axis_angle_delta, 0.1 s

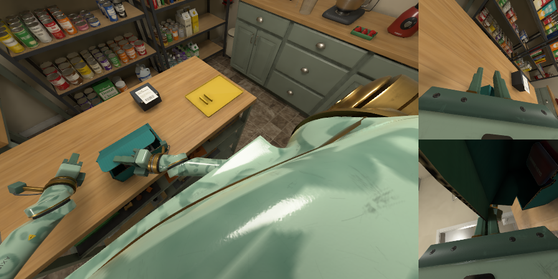R 408 110 168, 67 74 -4, -5 -1 -100, 2. L 534 257 133, 91 -10 -40, 15 -82 55, 24. Base. Camera 85 -39 623, 39 -29 -88, -59 -80 0

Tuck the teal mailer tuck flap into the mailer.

right position: 0.1 0.0 -0.4; rotation: 0.13 -0.99 -0.04 6.9; gripper: 0.0
left position: 2.7 -1.0 -0.2; rotation: -0.91 0.02 -0.40 9.5
